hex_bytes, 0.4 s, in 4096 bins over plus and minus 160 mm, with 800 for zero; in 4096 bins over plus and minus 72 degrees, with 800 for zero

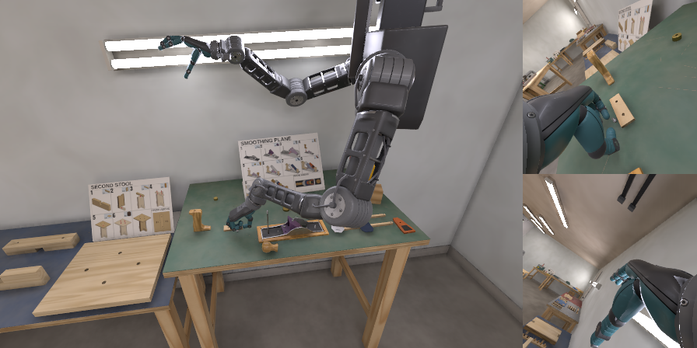R -313 31 938, -81 57 -10, -57 -82 -7, 96, tips 15 -12 123, 21 106 124, 4 106 125, -13 107 122. L -122 663 757, 0 100 -1, 100 0 9, 10, tips 17 -30 107, 18 -65 108, 6 -44 74, -10 -40 66. Base. Camera 680, -3 47 88, 100 5 0

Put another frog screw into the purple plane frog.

80080080080080080000080080080080080080080080080080080080082374985D80A80A800E70800800800800800800800800800800800800800800800
